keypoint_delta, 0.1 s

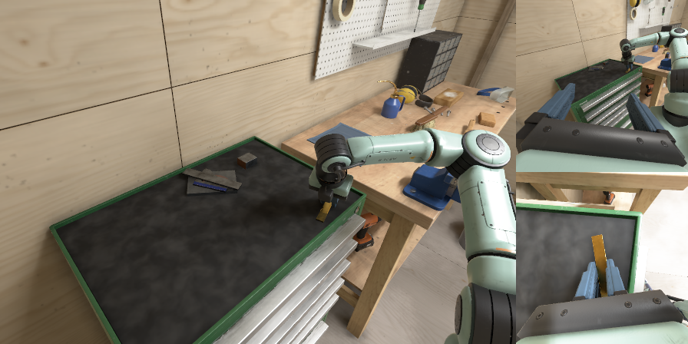R 214 517 605, 21 90 39, 88 0 -48, 19. L 86 298 -33, -16 16 97, 94 32 10, 94. Camera 1495, 2 58 81, 100 -4 0

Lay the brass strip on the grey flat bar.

R493486502513499491480499510
